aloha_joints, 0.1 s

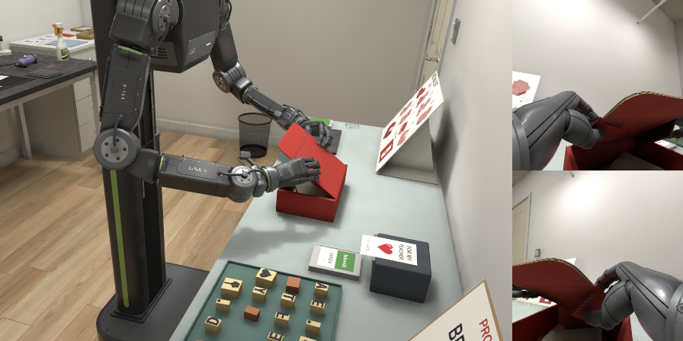R joints -9 26 -18 96 -41 26 105, 453 -102 925, 33 85 -41, 81 -3 58, 34, tips 11 15 104, 18 61 105, 5 63 105, -10 63 102, -22 65 92. L joints -1 31 -30 93 -24 24 94, 459 71 929, 26 -88 -40, -80 3 -60, 2, tips 9 -32 103, 14 -44 104, 0 -50 105, -11 -52 102, -22 -44 91. Torso joints 834. Base. Camera 584 -1164 1430, -22 87 -44, 96 26 5
[-0.018, 0.536, -0.525, 1.627, -0.427, 0.412, 1.633, 0.02, 0.009, -0.032, 0.103, 0.014, -0.044, 0.104, 0.000, -0.050, 0.105, -0.011, -0.052, 0.102, -0.022, -0.044, 0.091, -0.154, 0.452, -0.313, 1.672, -0.716, 0.447, 1.838, 0.42, 0.011, 0.015, 0.104, 0.018, 0.061, 0.105, 0.005, 0.063, 0.105, -0.010, 0.063, 0.102, -0.022, 0.065, 0.092, 0.834, 0.000, 0.000, 0.000]

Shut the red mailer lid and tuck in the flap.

[-0.013, 0.538, -0.534, 1.622, -0.427, 0.401, 1.644, 0.01, 0.020, -0.068, 0.080, 0.017, -0.030, 0.097, 0.004, -0.033, 0.096, -0.010, -0.045, 0.099, -0.022, -0.044, 0.091, -0.151, 0.453, -0.315, 1.671, -0.716, 0.445, 1.841, 0.68, 0.014, 0.001, 0.104, 0.018, 0.068, 0.105, 0.004, 0.069, 0.105, -0.010, 0.070, 0.102, -0.022, 0.071, 0.092, 0.834, 0.000, 0.000, 0.000]
